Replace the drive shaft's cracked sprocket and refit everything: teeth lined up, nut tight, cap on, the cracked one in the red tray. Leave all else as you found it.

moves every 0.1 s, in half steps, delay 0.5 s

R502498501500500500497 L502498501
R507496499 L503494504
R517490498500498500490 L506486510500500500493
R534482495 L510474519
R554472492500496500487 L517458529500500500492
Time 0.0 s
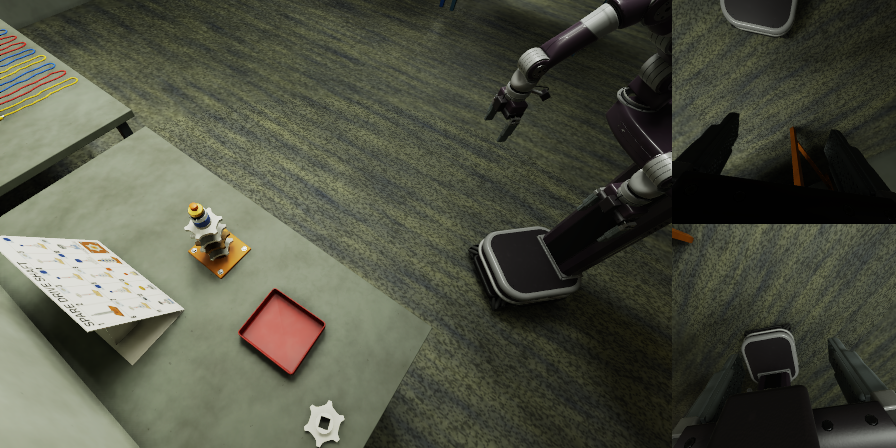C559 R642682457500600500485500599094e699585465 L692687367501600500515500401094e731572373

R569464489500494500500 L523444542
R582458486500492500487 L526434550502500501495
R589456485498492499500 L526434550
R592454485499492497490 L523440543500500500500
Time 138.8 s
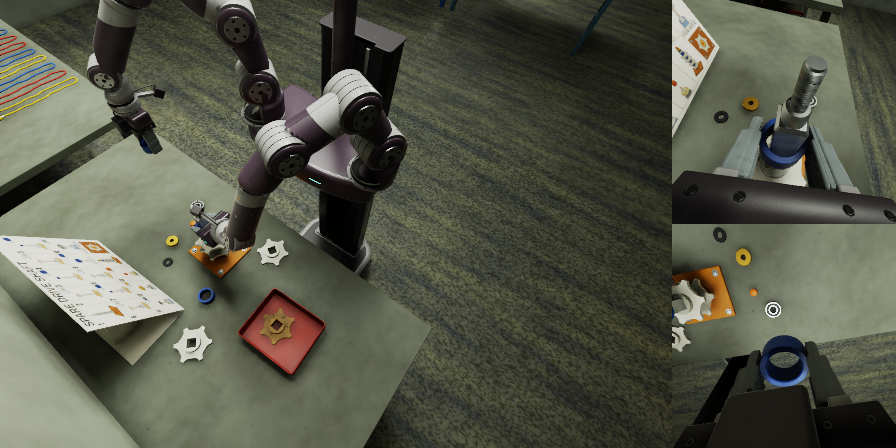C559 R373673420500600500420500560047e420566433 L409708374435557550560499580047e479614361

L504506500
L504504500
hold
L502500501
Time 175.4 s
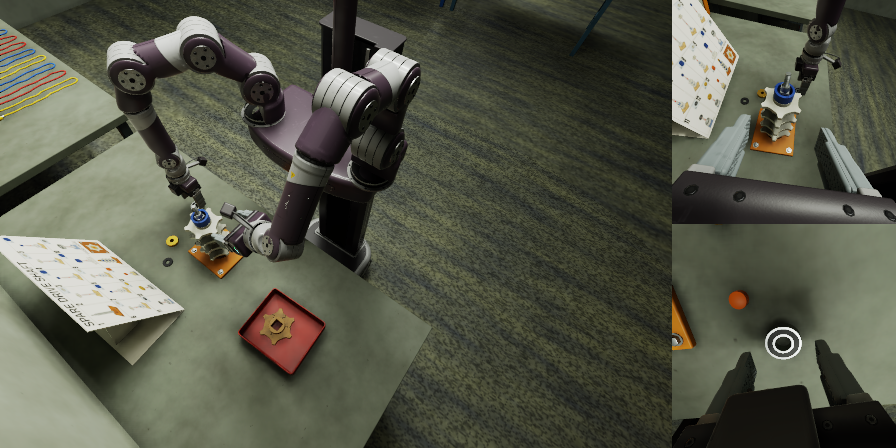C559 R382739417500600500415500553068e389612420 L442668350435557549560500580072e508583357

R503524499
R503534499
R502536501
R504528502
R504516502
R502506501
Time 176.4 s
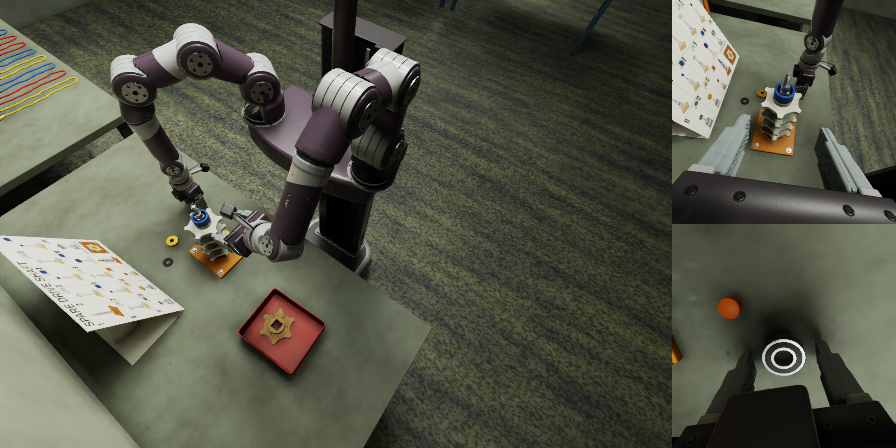C559 R382747417500600500415500553068e388620419 L442668350435557549560499580072e508583357

hold
R502498501500500500460
R502498501500500500460
R502498501500500500460
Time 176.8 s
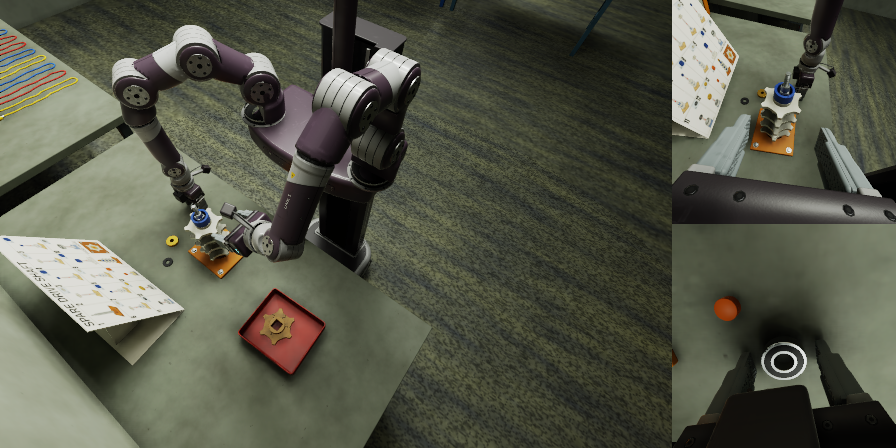C559 R383748417500600500415500553068e387622419 L442668350435557549560499580072e508583357

R500498500500500500490
R500496500500500500490
R502484501499500502490
R503470499
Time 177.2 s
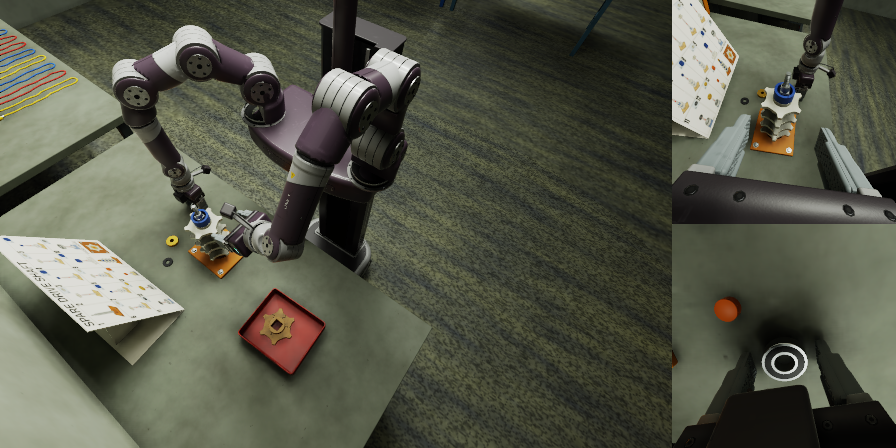C559 R383749417500600500415500553068e387622419 L442668350435557549560499580072e508583357

R507448495
R511426488
R517410475e541416485
R527404462501500498500e557414482
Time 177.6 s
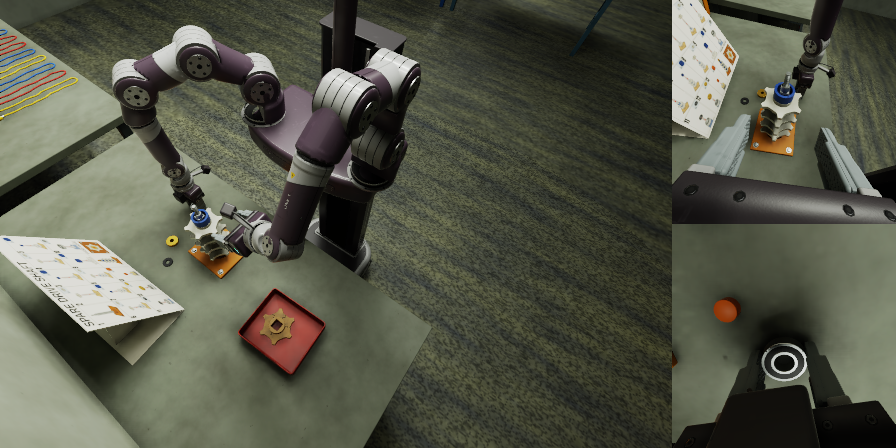C559 R382749417500600500415500553046e387622419 L442668350435557549560499580072e508583357

R532402456e566414482
R533400454e563414483 Le500502500
R531400453
R531400453
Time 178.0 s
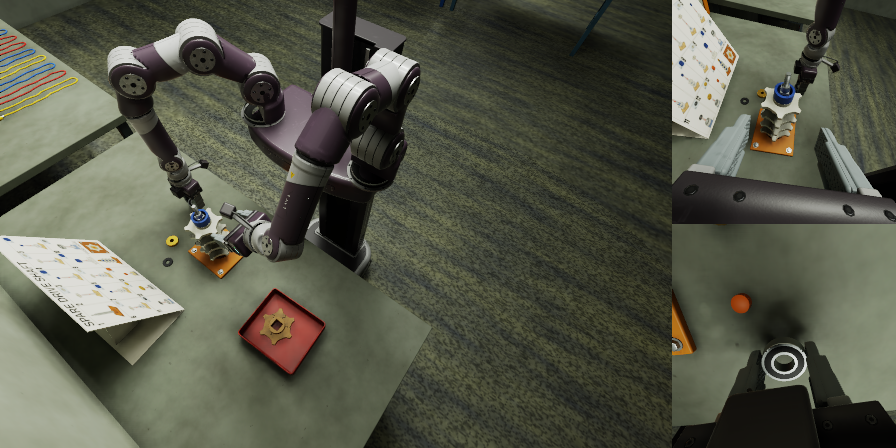C559 R383739416499600499415500553046e390612418 L442668350435557549560499580072e508583357

R531400453
R531400453
R533400454
R534402452
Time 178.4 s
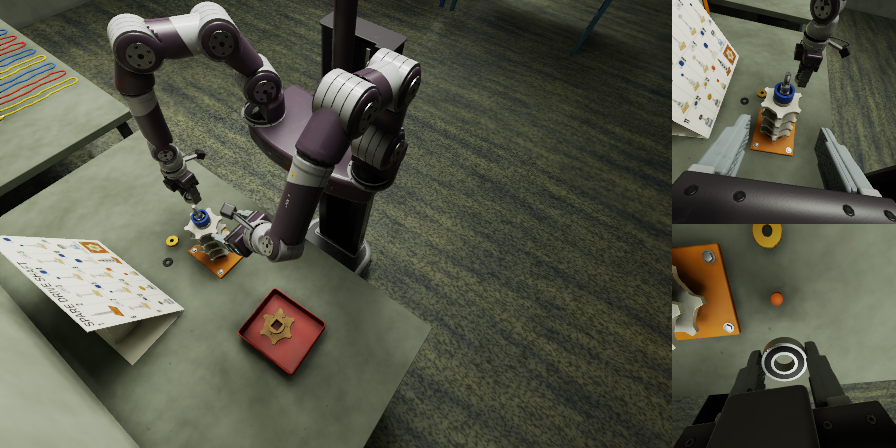C559 R389718407499600500415499553046e403593415 L442668350435557550560499580072e508584357

R539412443499498497500
R544426433
R548452426
R548478426
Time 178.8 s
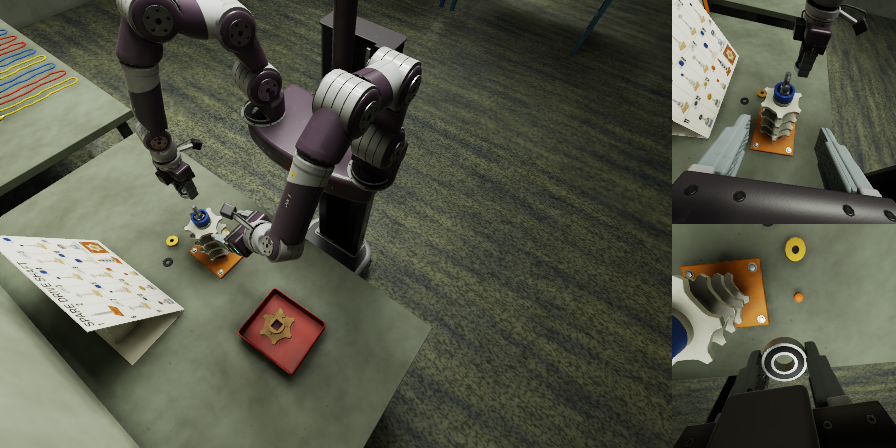C559 R395698397499600500415499553046e418577415 L442668350435557550560499580072e508584357

R537492442
R526498464
R513498484500500500500
hold
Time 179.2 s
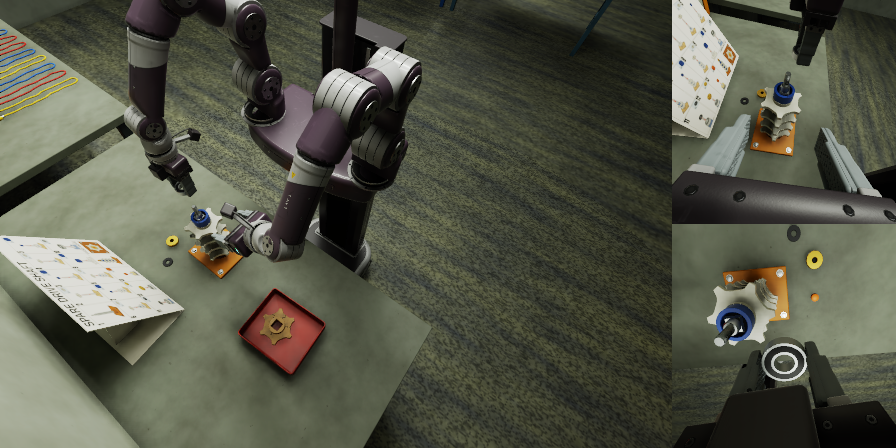C559 R403680386500600500415500552046e431567417 L442668350435557549560499580072e508584357

R502498501
hold
hold
hold
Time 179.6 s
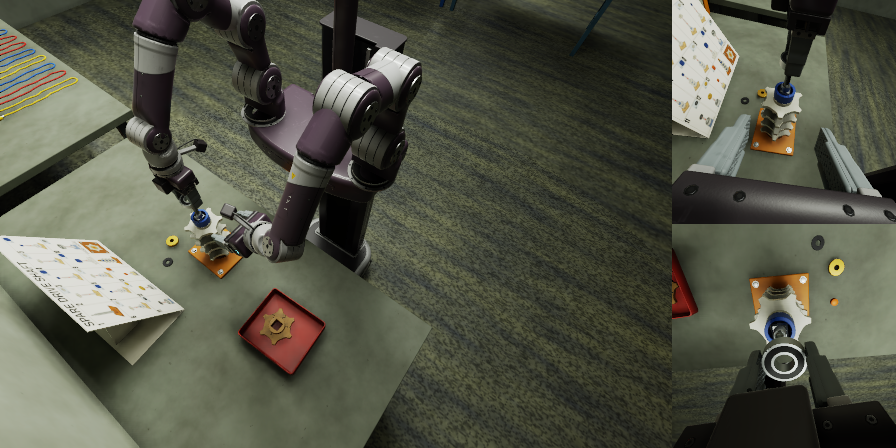C559 R410677373500600500415500552046e434567412 L442668349435557549560499580072e508584357

R501508503
R501518503498500499500
R501532503
R499542502
R502542501
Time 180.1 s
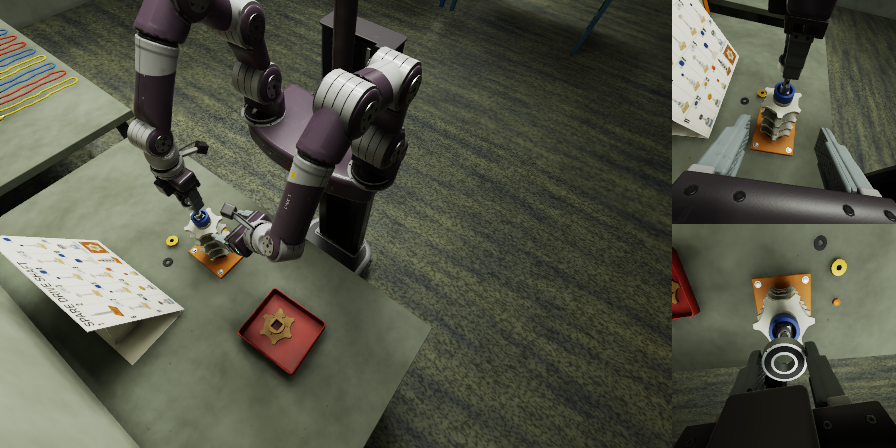C559 R411677373500600500415500552046e435567412 L442668350435557549560499580072e508584357

R502534501
R502526501
R503522504
R503516504
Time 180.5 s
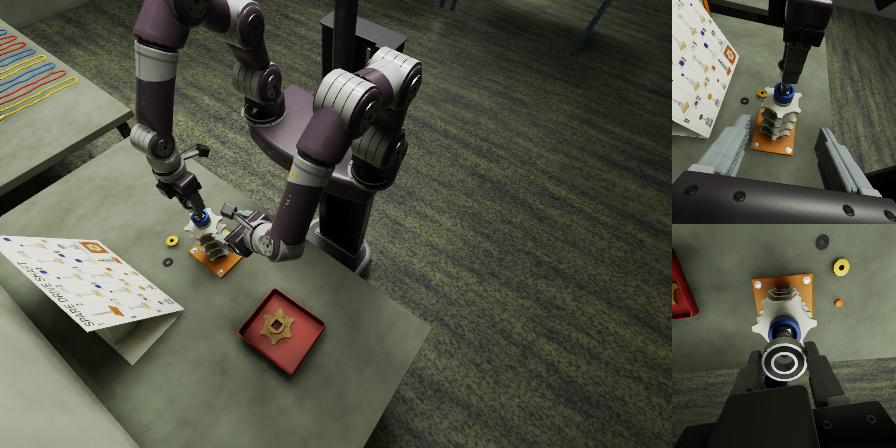C559 R411680373500600500415501552046e433569410 L442668350435557549560500580072e508584357

R500510500
R500504500
R501502503
R501502503
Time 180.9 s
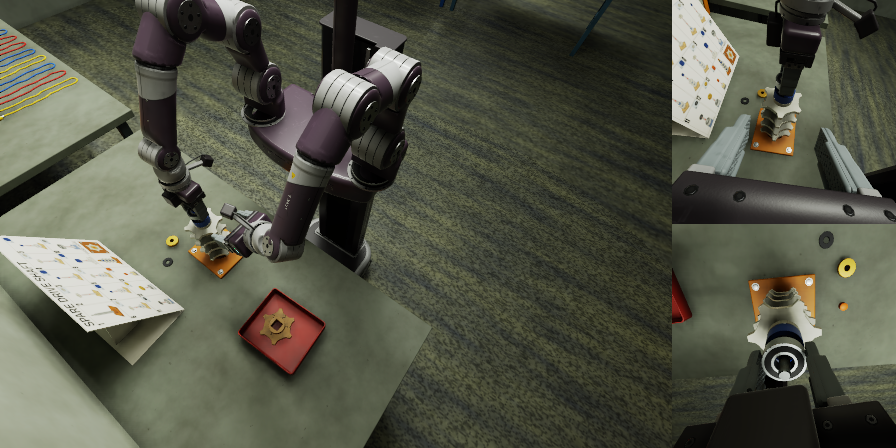C559 R411689373501600500415501552046e431574405 L442668349435557549560499580072e508584358

R502502501
R502500501
hold
hold
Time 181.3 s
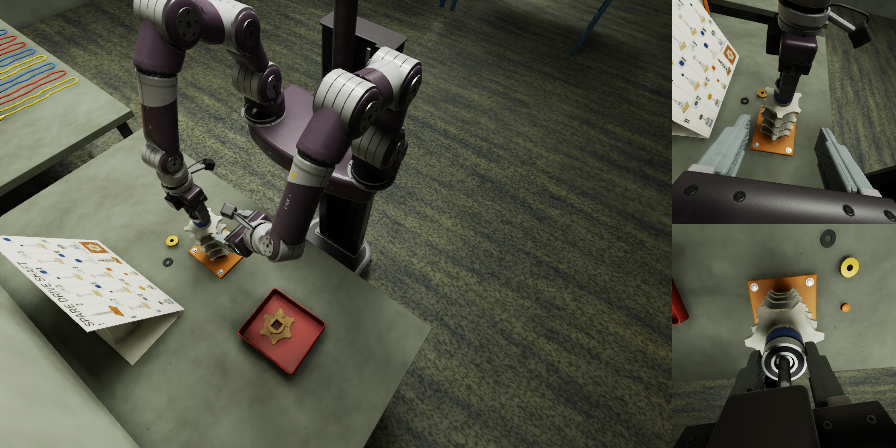C559 R411692373501600500415501552046e430576404 L442668350435557549560499580072e508584358

R501498503500500500516
hold
hold
hold
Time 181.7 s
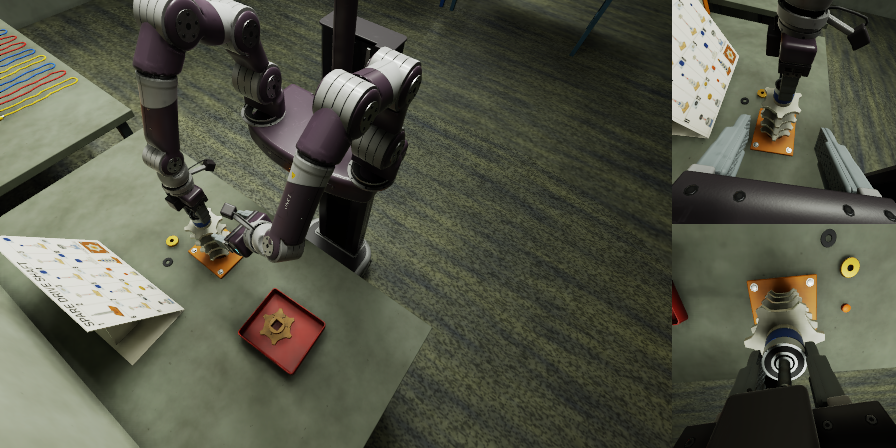C559 R411693373501600500415501552046e429576403 L442668350435557549560499580072e508584357

R502492501
R502482501
R502462501500500500494
R502440501
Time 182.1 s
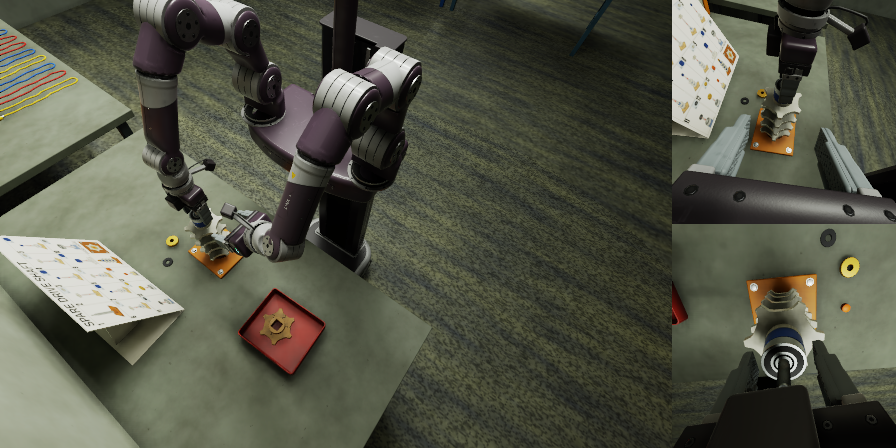C559 R411693373501600500415501552062e429576403 L442668350435557549560499580072e508584358

R495428497500500500497
R484434487
R464462470
R444504453
R429538445
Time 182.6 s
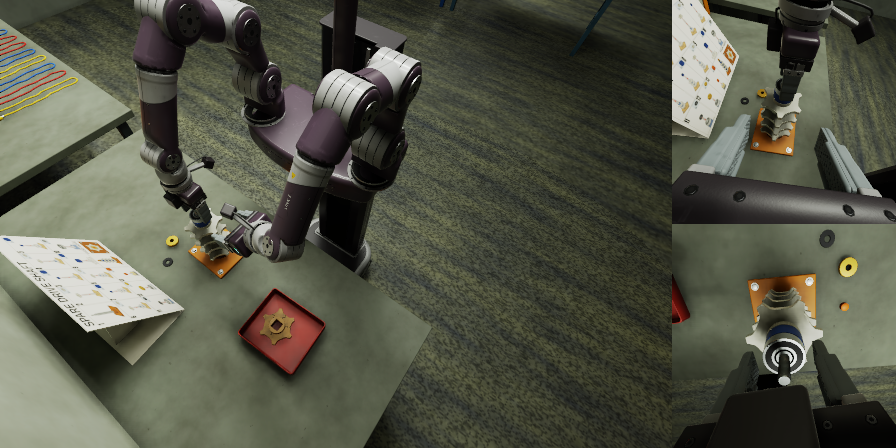C559 R411689373501600500415501552055e431574405 L442668349435557549560499580072e508584357

R427558450
R434570466
R445582485
R452592497
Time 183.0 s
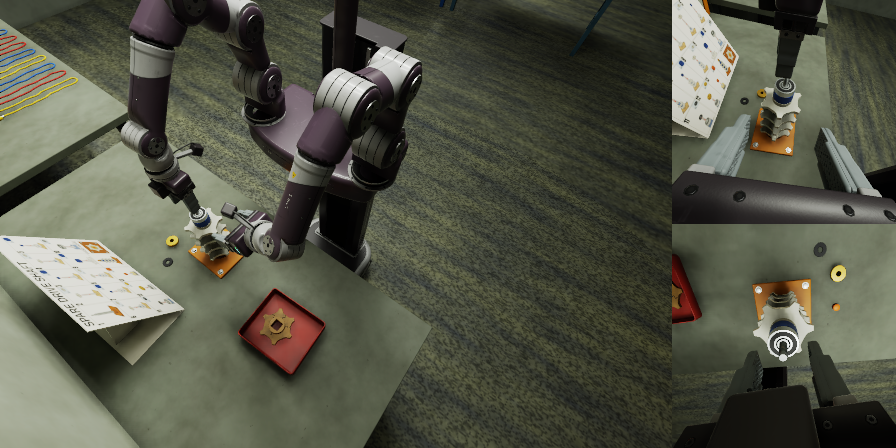C559 R407677370500600500415501552052e432569410 L442668350435557549560500580072e508584357

R457596505
R460598508
R459598510
R459600510
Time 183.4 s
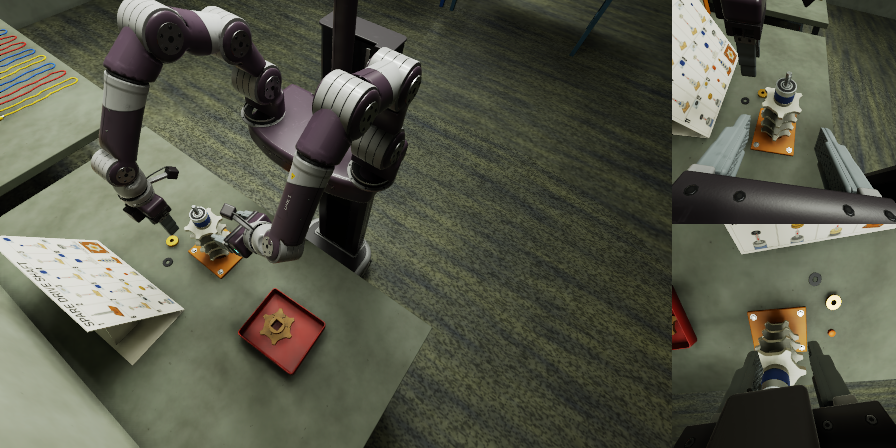C559 R392687359501600501415501552052e421581399 L442668349435557549560499580072e508584358

R460598508498502504500
R463594510
R466584509
R473568508
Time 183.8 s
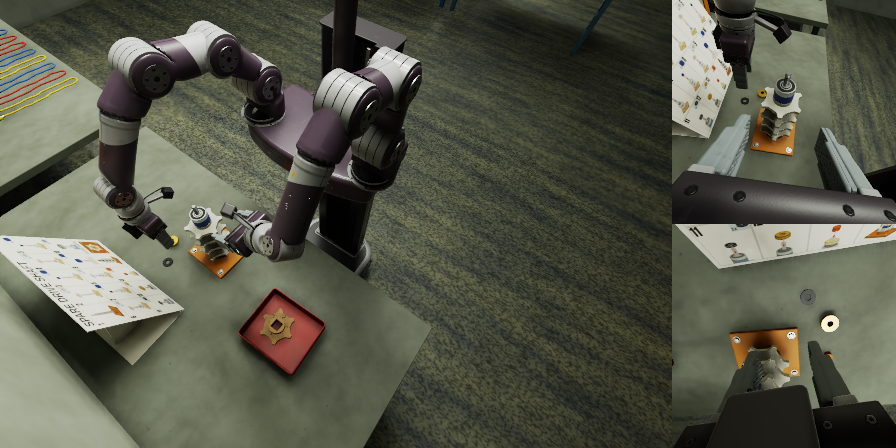C559 R383707359501600500415501552052e411597393 L442668350435557549560500580072e508583358

R484546505
R492524503
R496508503
hold
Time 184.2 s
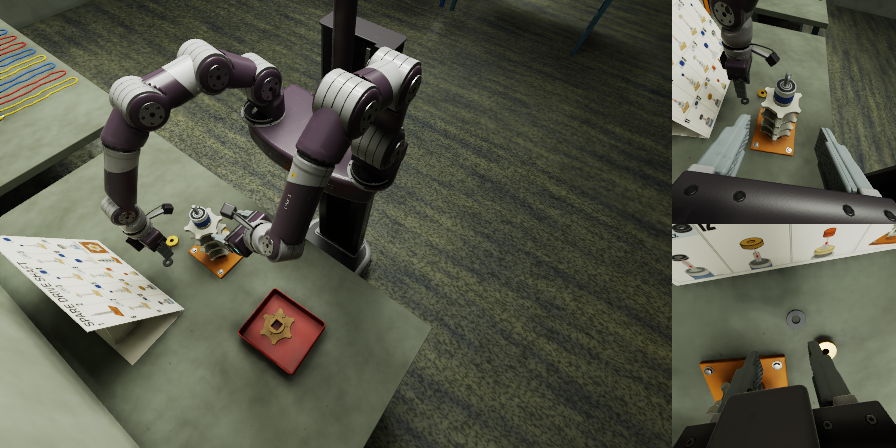C559 R374728361501600500415501553052e403615390 L442668350435557549560500580072e508583358

hold
hold
R502510501
R504524502
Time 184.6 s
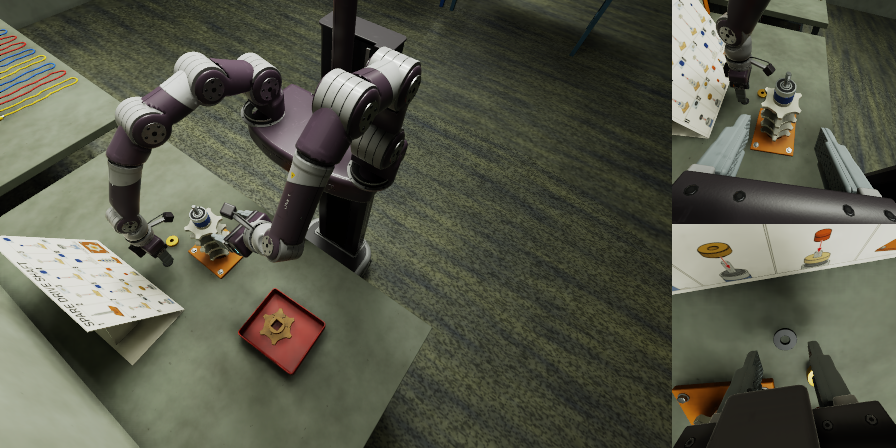C559 R369738361500600500415500553052e399625390 L442668350435557549560500580072e508583358

R504534502
R502536501
R502528501
R502516501
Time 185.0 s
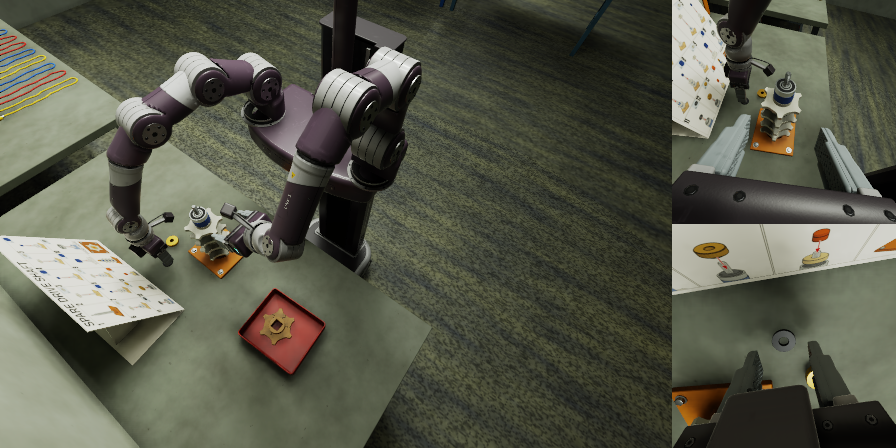C559 R369739362500600500415500553052e399626391 L442668350435557549560499580072e508583358

R500506500
R502504501
R502502501
R502502501
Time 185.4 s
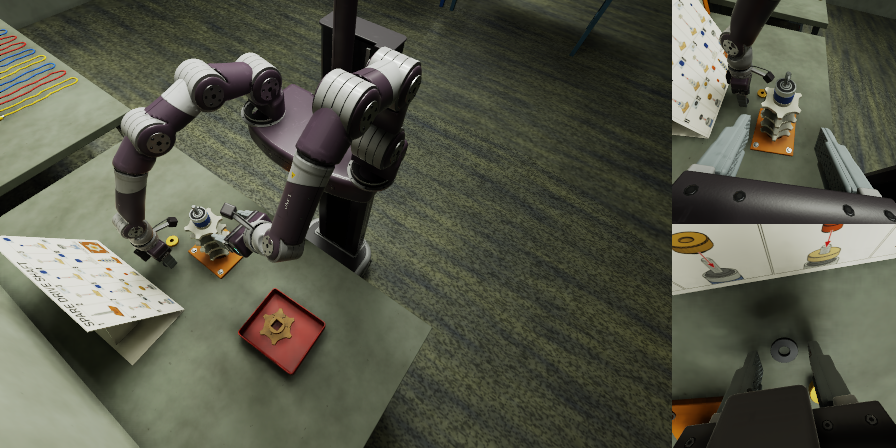C559 R369745362500600500415500553052e399632390 L442668350435557549560499580072e508583358

hold
R502498501
R502496501500500500460
R502498501500500500460
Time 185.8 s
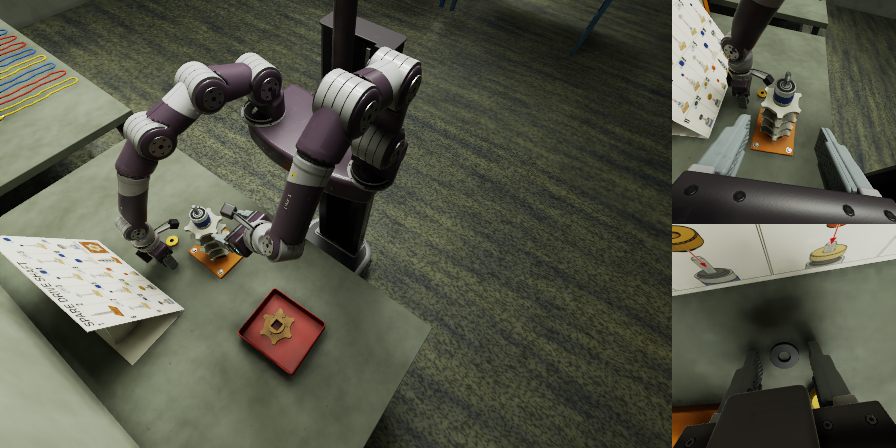C559 R369748362500600500415500553052e399635390 L442668350435557549560500580072e508583358

R502498501500500500465
hold
R502496501
R502486501
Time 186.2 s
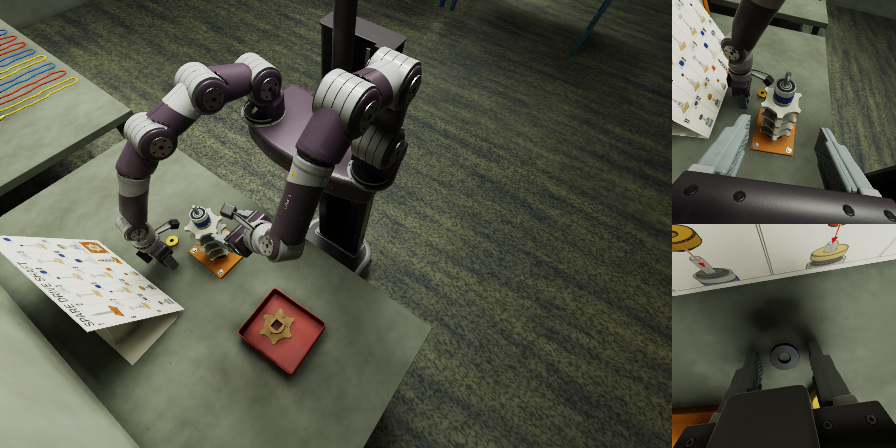C559 R369749362500600500415500553050e399635390 L442668350435557549560499580072e508583358

R502472501
R505450503
R512430504
R521414507
R533404510
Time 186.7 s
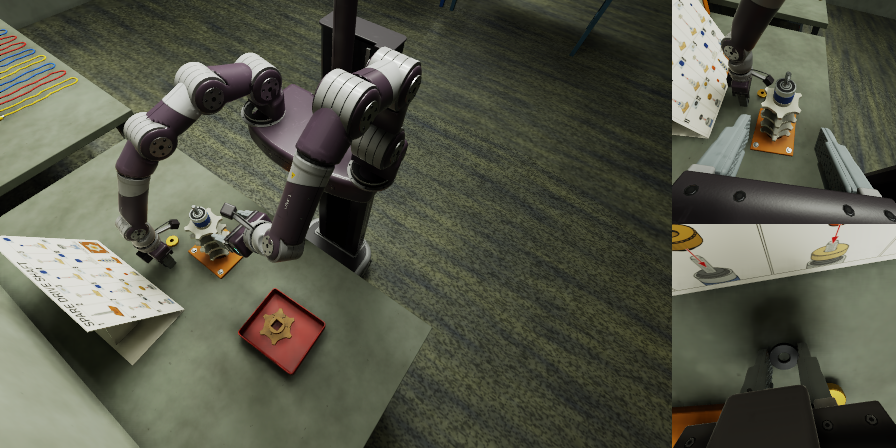C559 R369749362500600500415500553031e399635390 L442668350435557549560499580072e508584358

R539400511
R542398511
R542398511
R541398512
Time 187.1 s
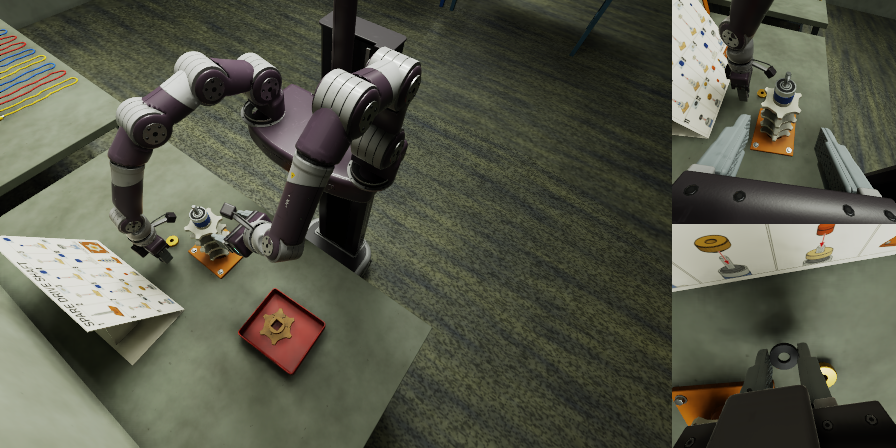C559 R371737362500600499415500553031e400625390 L442668350435557550560499580072e508583358

R541398512501498498500
R542398511
R542398511
R544400511
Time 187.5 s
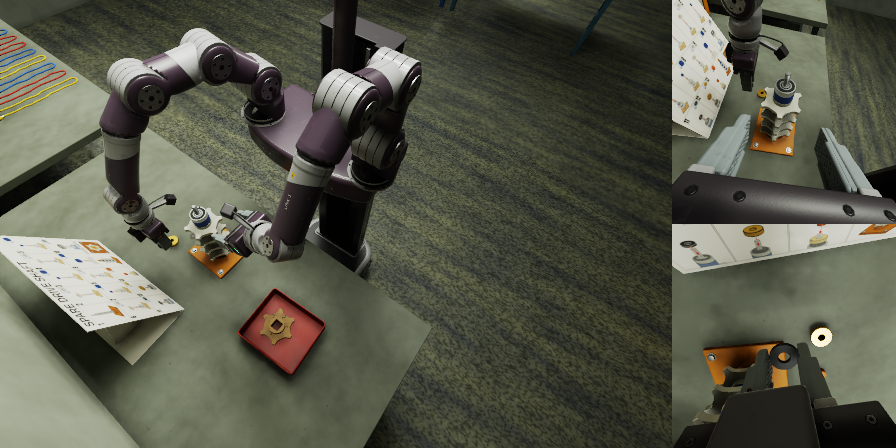C559 R378716364499600499415500553031e406605393 L442668350435557550560499580072e508584358

R557410516
R571426519
R581454522
R581480522
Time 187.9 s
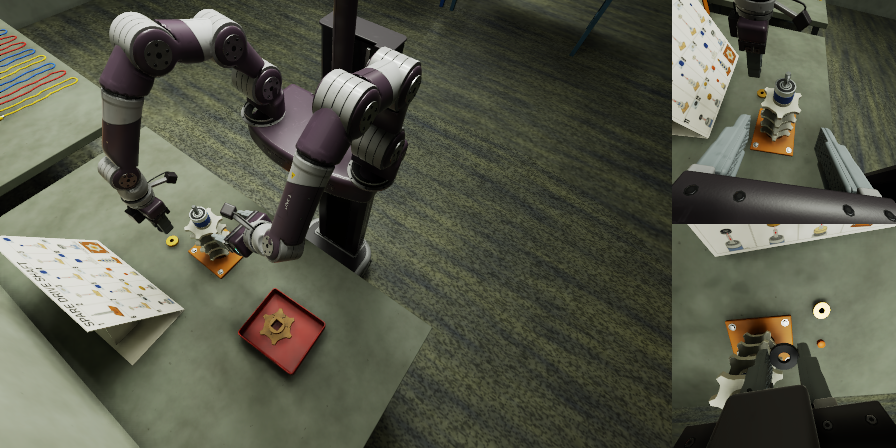C559 R387695366499600499415500552031e415586399 L442668350435557550560499580072e508584358

R563494517
R539498511
R518498505501500498500
hold
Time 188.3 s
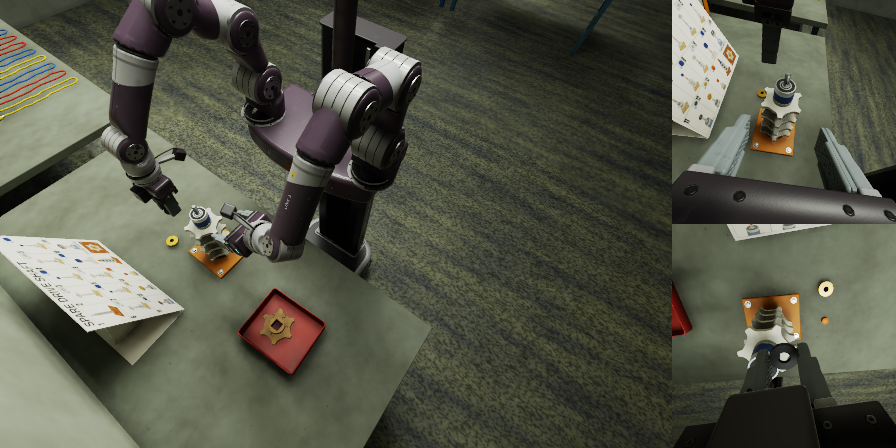C559 R399678370499600499415500552031e427572408 L442668350435557550560499580072e508584357

hold
hold
R503506504
R503514504
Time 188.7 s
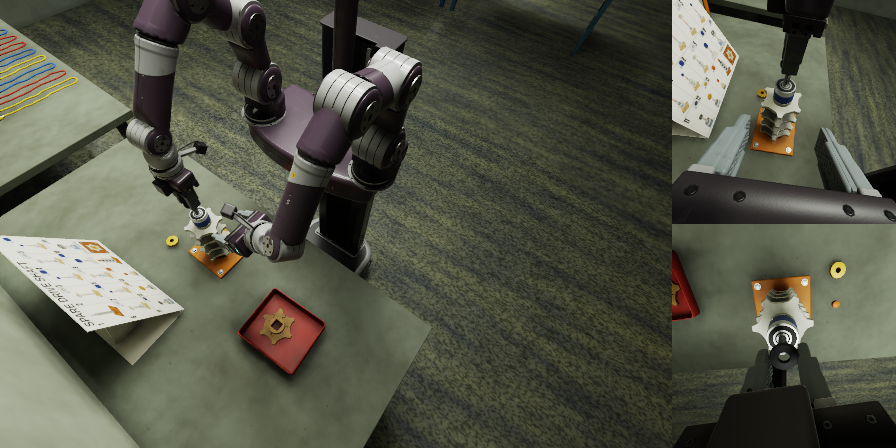C559 R410677373500600500415500552031e434568412 L442668350435557550560499580072e508584357

R504518502
R502516501
R502512501
R501510503
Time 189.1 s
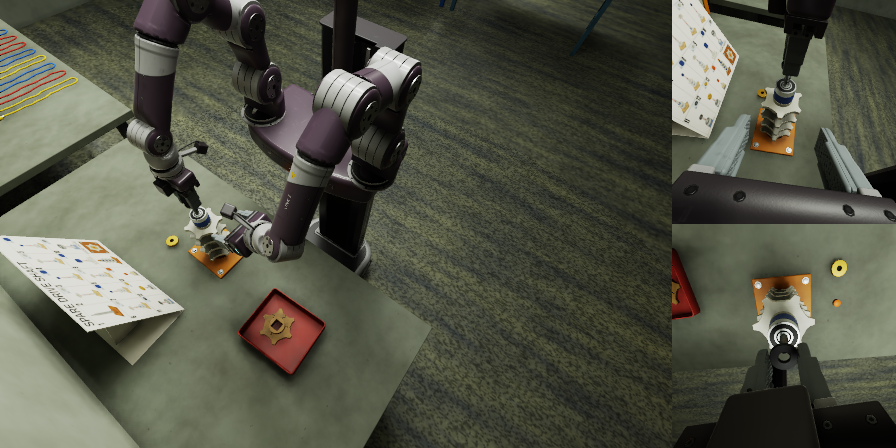C559 R410677373500600500415500552031e435568412 L442668350435557549560499580072e508584357

hold
hold
hold
R502510501
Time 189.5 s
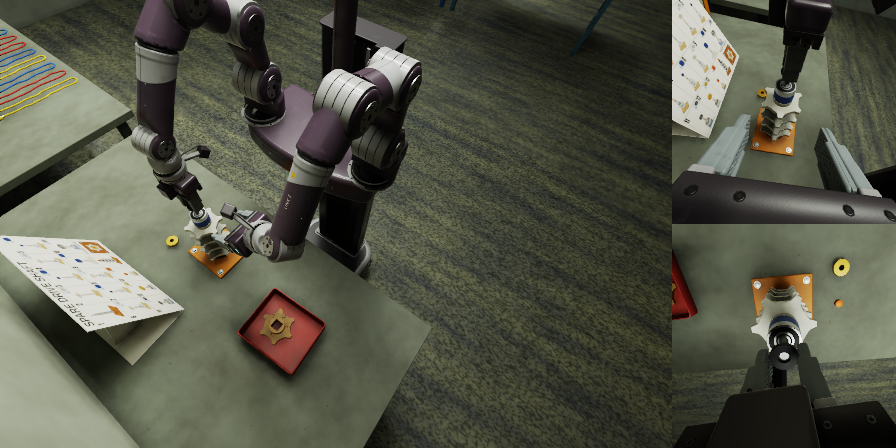C559 R411681373500600500415500552031e434569410 L442668349435557549560499580072e508584357

R502520501
R502524501
R501522503
R501518503
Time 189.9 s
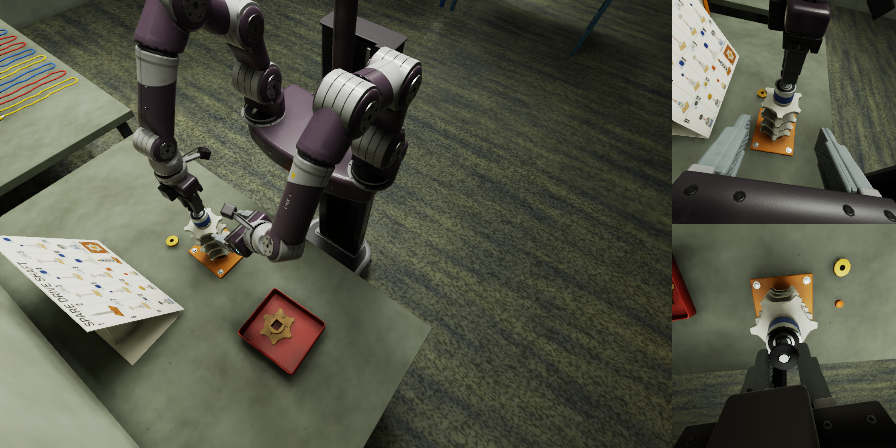C559 R411682373500600500415500552031e433570409 L442668350435557549560499580072e508584358

R501510503
R502506501
hold
R502502501
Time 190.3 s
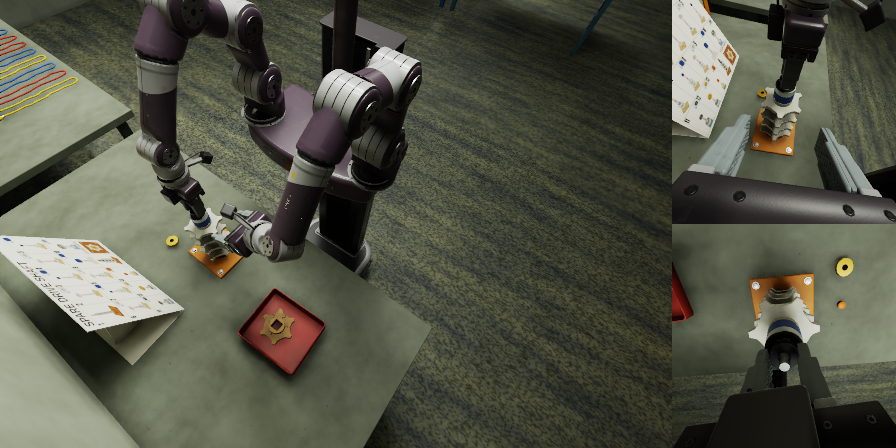C559 R411686373500600500415500552031e432572407 L442668349435557549560499580072e508584357

hold
R501500503
hold
hold
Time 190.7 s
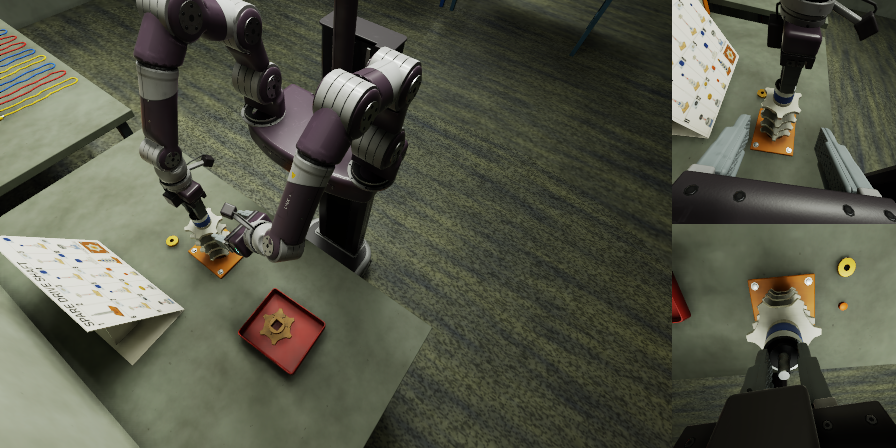C559 R411689373500600500415500552031e431574406 L442668350435557549560499580072e508584358

R501500503500500500516
hold
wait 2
R502490501
R502480501
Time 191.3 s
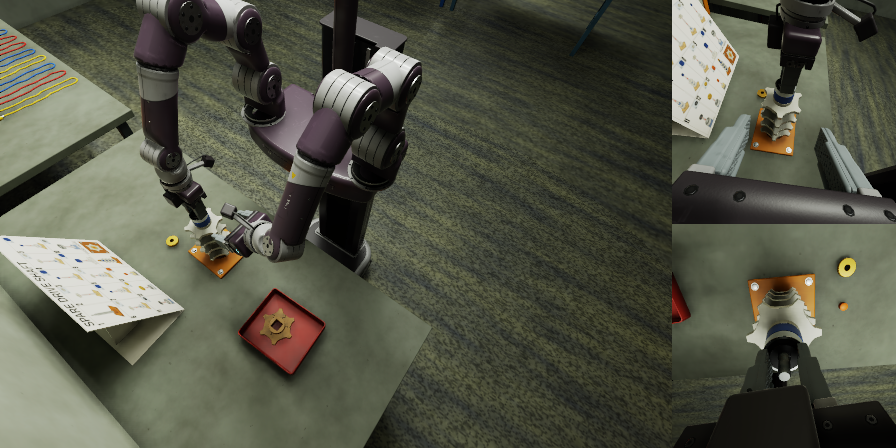C559 R411689373500600500415500552031e431574405 L442668350435557549560499580072e508584357

R502460501500500500509
R500438500
R484432505500496500504
R456444511500488500500
R427468514500478500500
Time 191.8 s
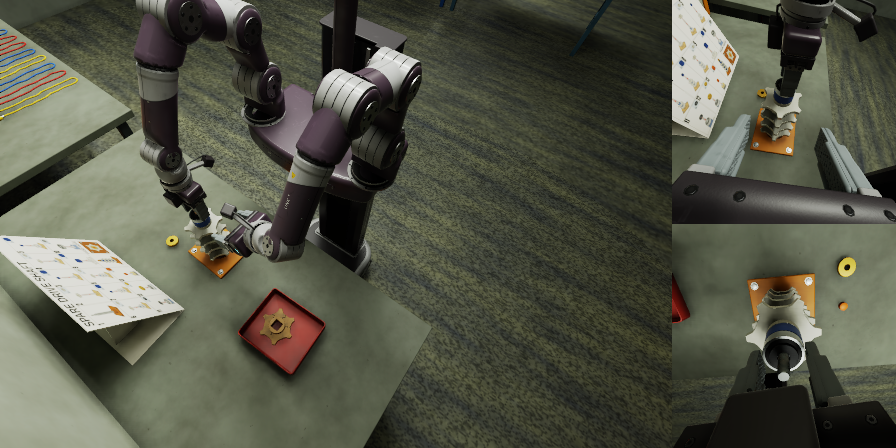C559 R411689373500600500415500552047e431574406 L442668350435557549560499580072e508584358

R406492516500472500500
R404522520500470500500
R414550518502466501500
R434574513501466503500
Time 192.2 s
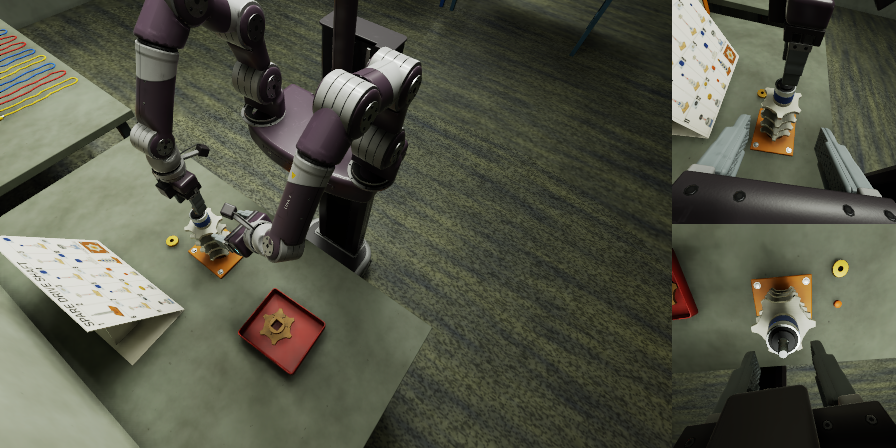C559 R410678373500600500414500551058e434568412 L442668350435557549560499580072e508584358

R456590511499468502500
R469600508499470502500
R474604507499470502500
R474606507498470504500
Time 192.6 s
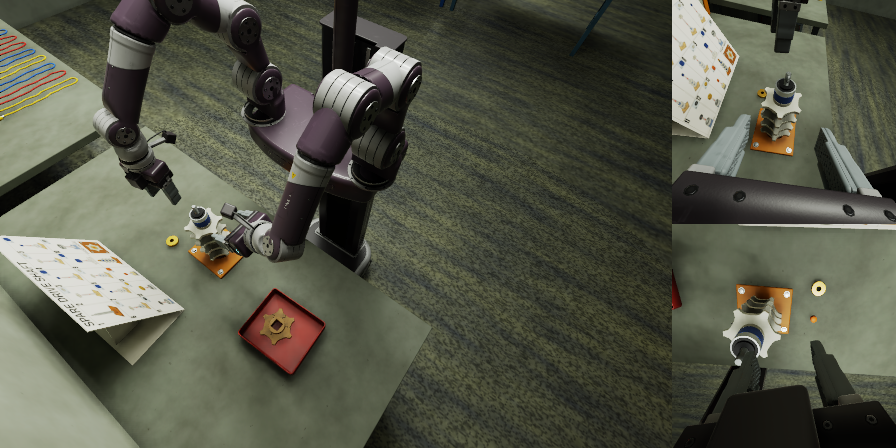C559 R392676376501600499406501535058e425570413 L442668349435557549560499580072e508584357

R476606508498470504500
R476604508499470502500
R476604508499470502500
R477600506499472502500
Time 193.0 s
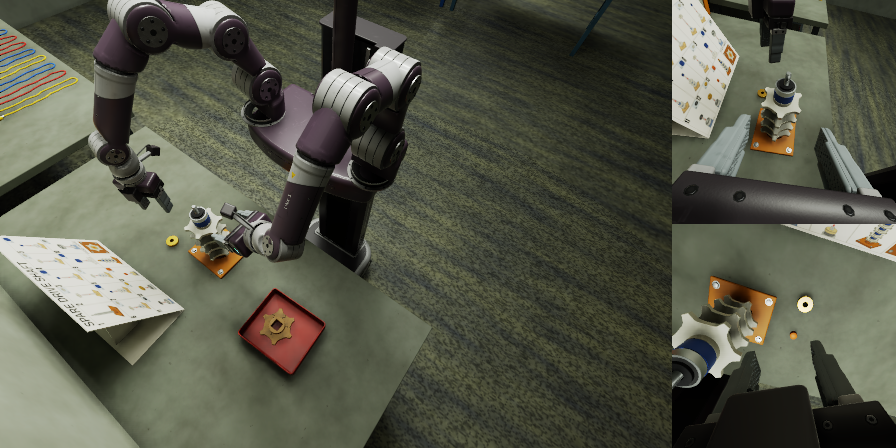C559 R381694378501600500401501512058e413582407 L442668350435557549560500580072e508584358

R479592505498474504500
R484574505498480504500
R489550503499486502500
R496526503
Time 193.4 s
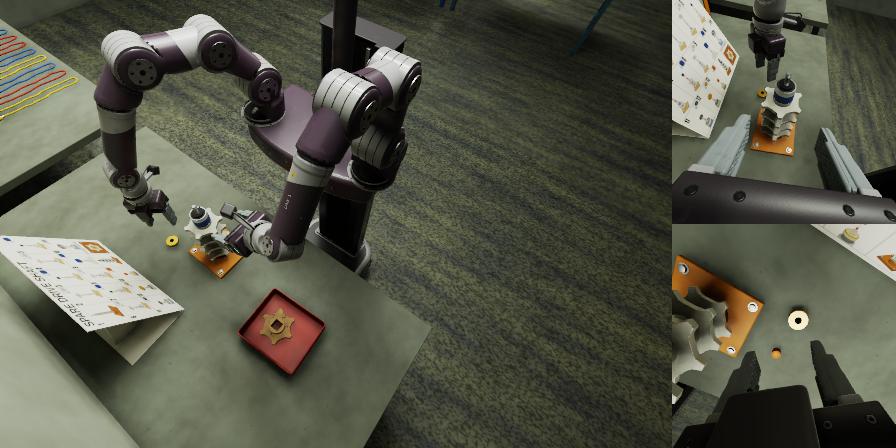C559 R375716379501600500401501490058e403599402 L442668350435557549560500580072e508584358

hold
R502500501
hold
hold
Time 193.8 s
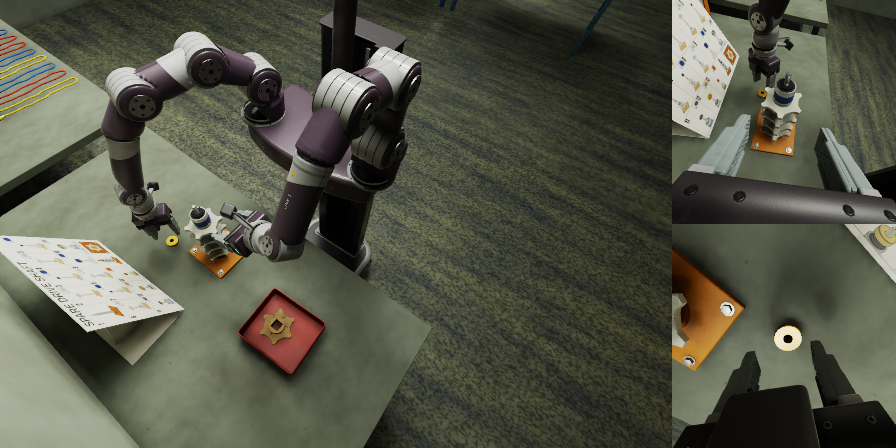C559 R370735380501600500404501472058e396616400 L442668350435557549560500580072e508583358

hold
R502512501500498500500
R502524501
R500534500
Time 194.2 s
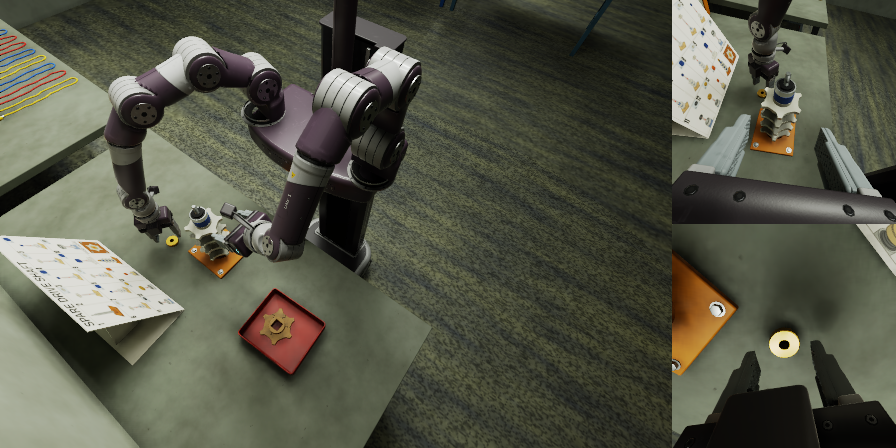C559 R369738380500600500405500469058e395619400 L442668350435557549560499580072e508583358

R500536500
R502528501
R502516501
R502508501
R502504501
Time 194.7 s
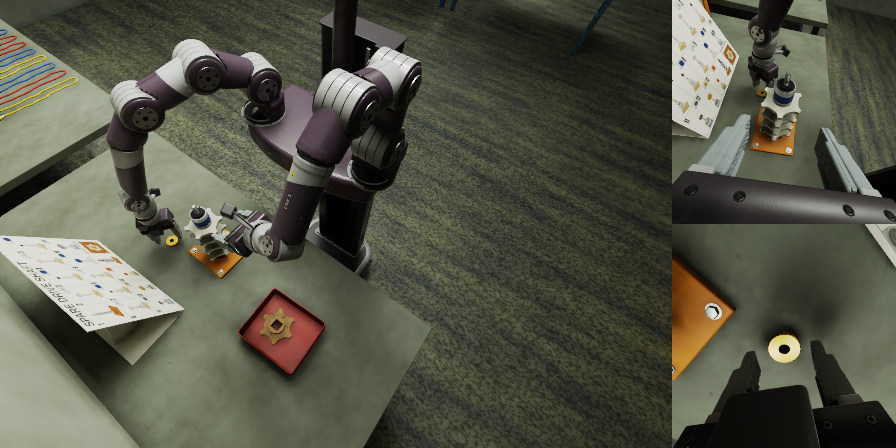C559 R369742380501600500405501468058e395622400 L442668350435557549560499580072e508584358

R502502501
hold
hold
R502498501499500502460
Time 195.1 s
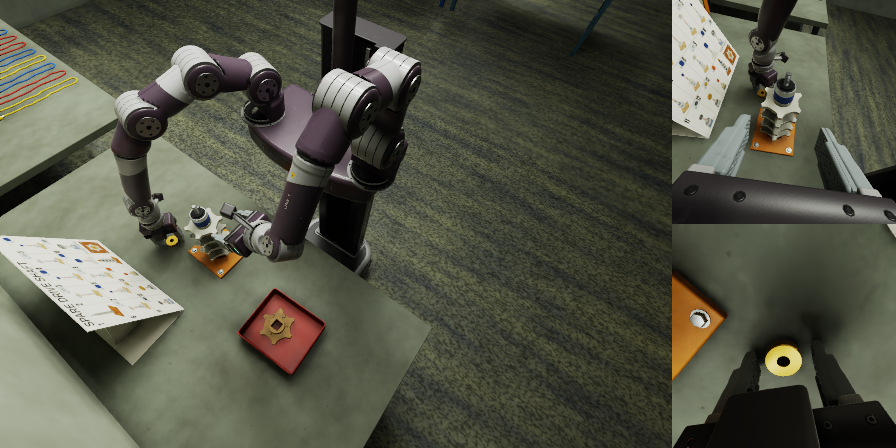C559 R369747380501600500405501469058e394628399 L442668350435557549560499580072e508583358

R502498501499500502460
R502498501500500500460
hold
R502496501
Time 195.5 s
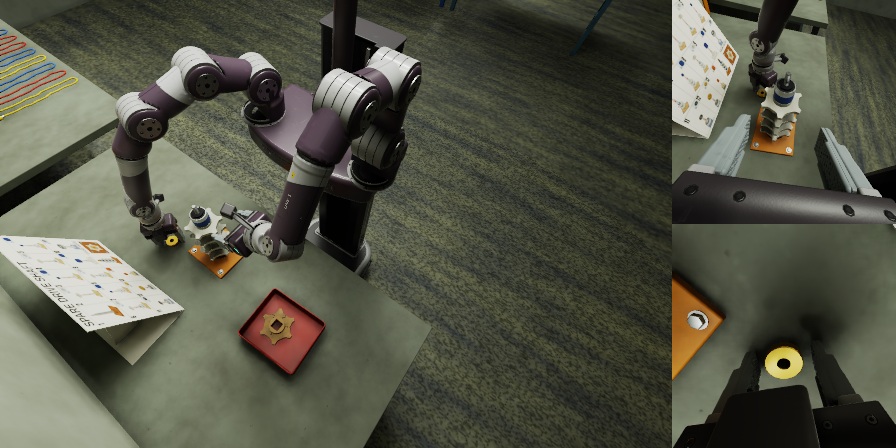C559 R369748380501600500405500469058e394629399 L442668350435557549560499580072e508584358

R502484501
R503468499
R505446498500496500500
R510424498500490500500
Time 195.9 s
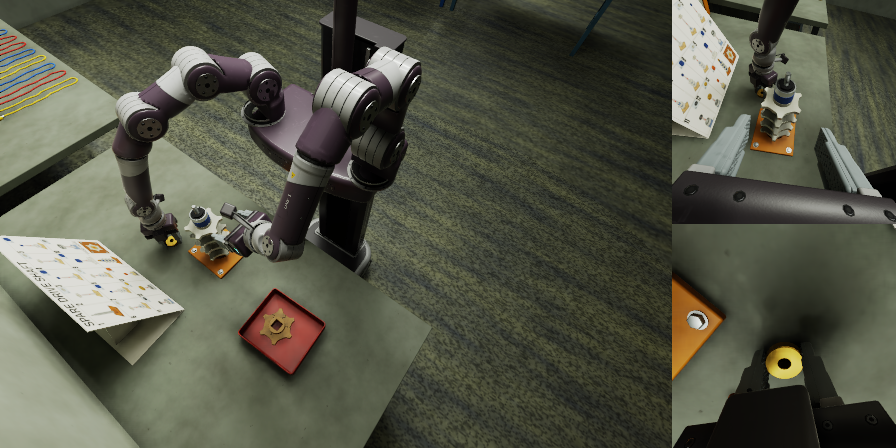C559 R369748380500600500405500469038e394629399 L442668350435557549560499580072e508584358

R519404499500480500500
R527394496501470498500
R531388496503466499500
R531388496501464498500
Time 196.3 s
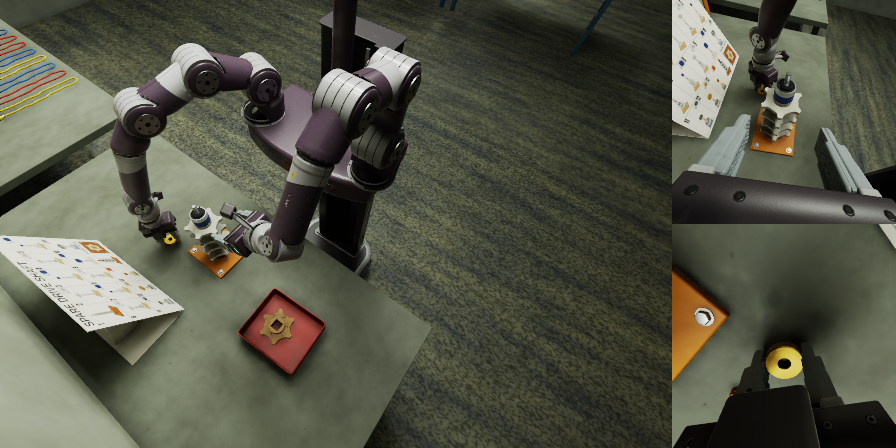C559 R369744380500600499405500468038e394626399 L442668350435557549560499580072e508584358

R531388496500464500500
R532388494501464498500
R534388495501464498500
R534388495501464498500
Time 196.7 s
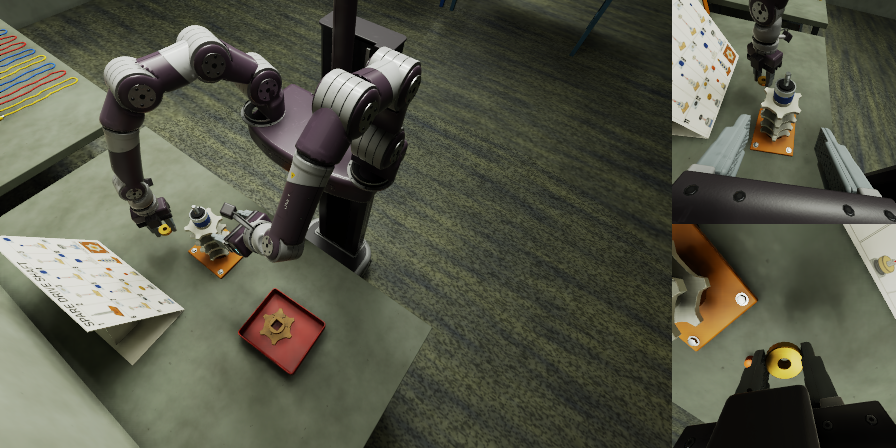C559 R372727380500600499410499456038e399609400 L442668350435557550560499580072e508584358

R539396494501464498500
R549406492501464498500
R569430489501462498500
R586454486501462498500
